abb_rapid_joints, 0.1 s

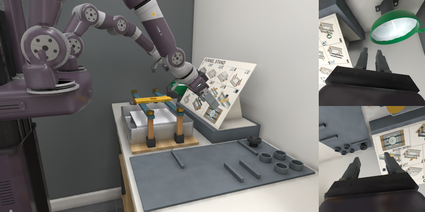R joints -5 10 60 78 3 -11 5, 572 -143 196, 67 5 -74, 1 100 8, 70. L joints 29 37 53 34 60 32 -102, 655 403 213, 71 -14 -69, 36 91 20, 26. Torso joints 793. Base. Camera 192 -804 406, 26 92 -30, 96 -27 -1
T_ROB_R: MoveAbsJ [-5.2,9.9,60.5,77.8,2.6,-10.9,5.1], vmax, fine, tool0;
T_ROB_R: g_MoveTo 70.2;
T_ROB_L: MoveAbsJ [29.3,36.6,52.8,34.4,60.2,32.4,-101.8], vmax, fine, tool0;
T_ROB_L: g_MoveTo 26.1;
Set_torso [793.1];
Set_base [0.0,0.0,0.0];

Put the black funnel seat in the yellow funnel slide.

T_ROB_R: MoveAbsJ [-3.5,11.9,61.4,75.8,-0.2,-14.7,6.1], vmax, fine, tool0;
Set_base [0.0,-0.1,0.0];
